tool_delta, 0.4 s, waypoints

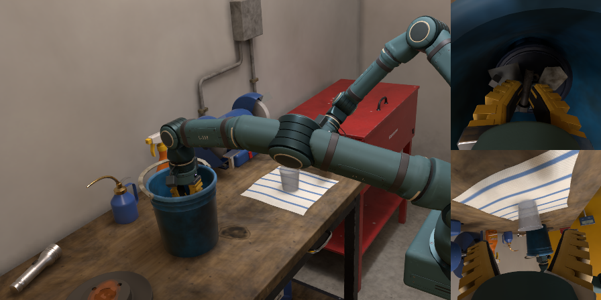R 222 647 1361, -68 59 -44, 54 0 -84, 81. L -168 613 1044, 0 100 0, -92 0 40, 11. Camera 758, -4 41 91, 99 11 0

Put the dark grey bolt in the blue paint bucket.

R500500500500500500499 L500500499500500500523
